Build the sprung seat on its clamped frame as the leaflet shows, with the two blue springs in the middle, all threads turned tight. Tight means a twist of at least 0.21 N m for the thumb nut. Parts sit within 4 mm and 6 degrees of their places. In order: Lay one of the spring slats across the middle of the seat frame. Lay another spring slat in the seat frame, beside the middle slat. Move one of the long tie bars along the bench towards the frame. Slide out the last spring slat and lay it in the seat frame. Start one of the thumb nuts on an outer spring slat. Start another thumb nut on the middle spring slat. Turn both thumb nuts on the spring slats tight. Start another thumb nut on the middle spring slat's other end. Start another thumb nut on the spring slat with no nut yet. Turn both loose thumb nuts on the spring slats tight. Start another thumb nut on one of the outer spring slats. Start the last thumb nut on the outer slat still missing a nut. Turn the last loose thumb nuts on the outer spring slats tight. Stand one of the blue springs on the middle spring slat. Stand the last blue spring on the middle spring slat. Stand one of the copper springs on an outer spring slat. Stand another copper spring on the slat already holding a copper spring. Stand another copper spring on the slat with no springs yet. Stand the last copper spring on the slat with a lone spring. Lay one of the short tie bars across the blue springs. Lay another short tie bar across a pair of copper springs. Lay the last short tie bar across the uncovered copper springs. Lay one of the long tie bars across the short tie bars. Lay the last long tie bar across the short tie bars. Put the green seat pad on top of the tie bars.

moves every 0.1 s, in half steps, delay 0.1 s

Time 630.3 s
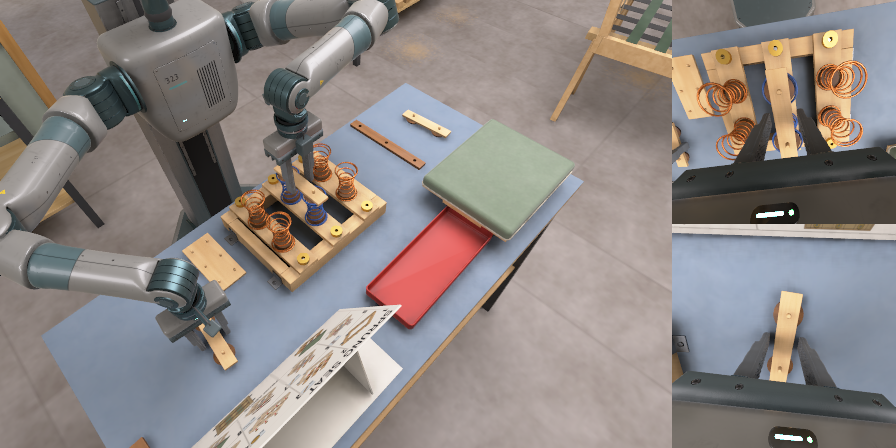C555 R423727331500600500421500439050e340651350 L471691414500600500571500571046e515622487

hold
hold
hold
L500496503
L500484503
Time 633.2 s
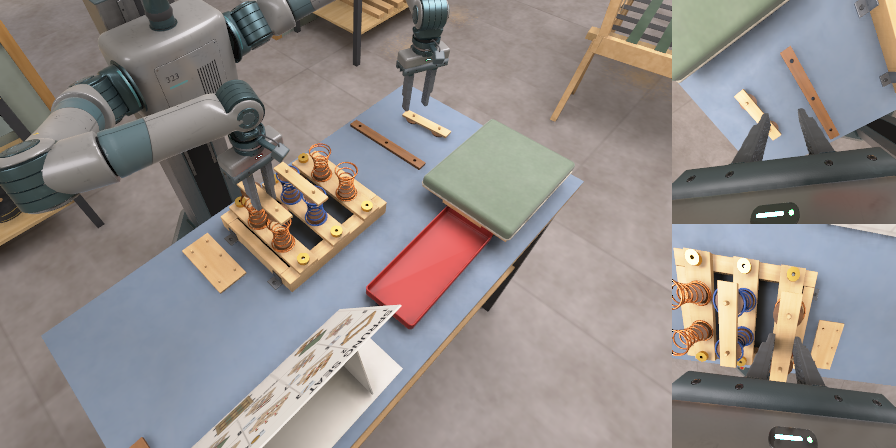C555 R452685396500600500429500430031e374622361 L553700496499600499414499450050e527633578

L568602570501430498500
L544588546501454498500e505554518
L523568526501474498500e505542506
Re500494503 L509540511501488498500
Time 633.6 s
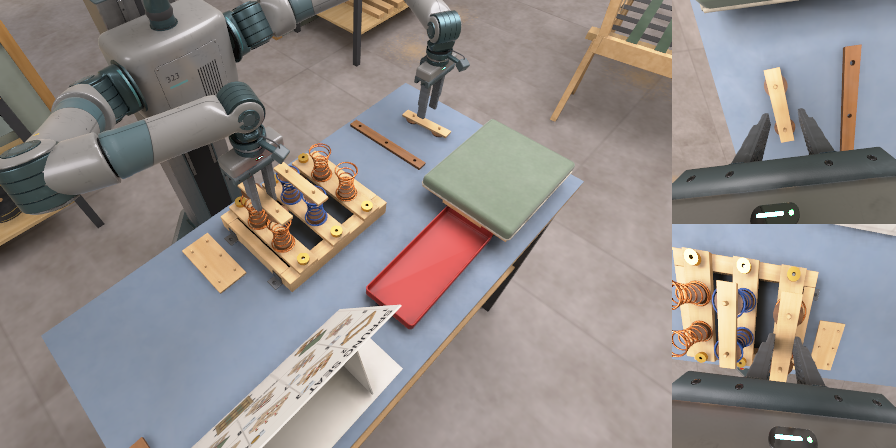C555 R452686396500600500429500430031e374622361 L563715505499600500434499425050e527642583

hold
hold
hold
hold
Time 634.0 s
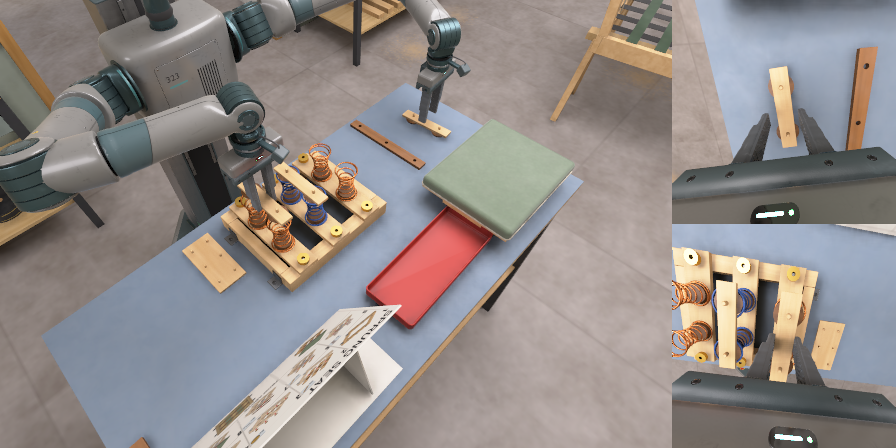C555 R452686396500600500429500430031e374621361 L563718506500600500435500424050e527644583

hold
hold
R496498499 L496496499
R494498498 L495496497
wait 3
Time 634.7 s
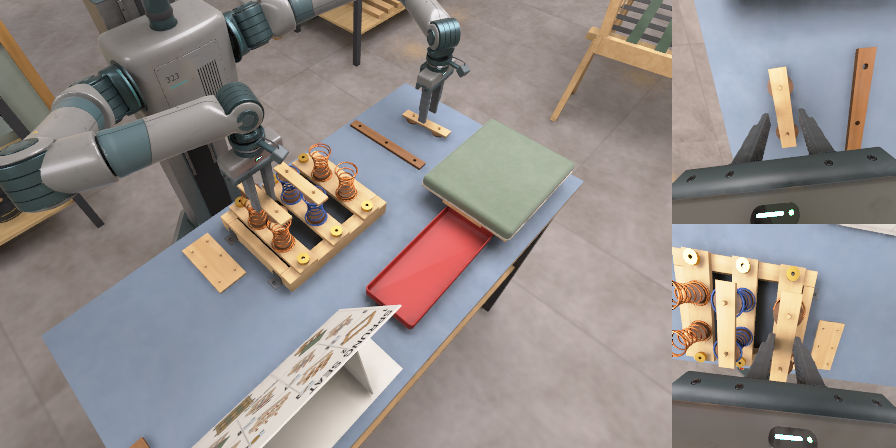C555 R451686395500600500429500430031e373621361 L563718505500600500435500424050e527644583

hold
R497506498 L497508500
R498514496 L497518500
R498524496 L497534500
R497528498 L497542500
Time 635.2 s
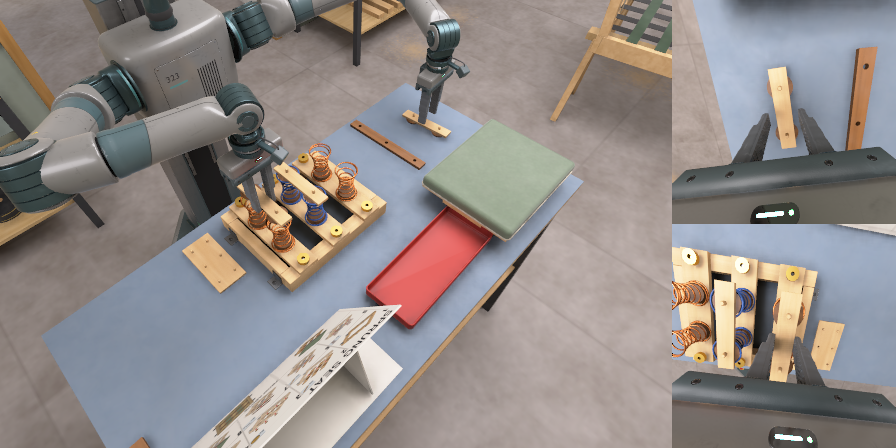C555 R451687395500600500429500430031e374622361 L563720505500600500435500424050e528644582

R496528499 L499540502
R497524500 L497530500
L497516500
R497508500500500500515 L497506500498500499469
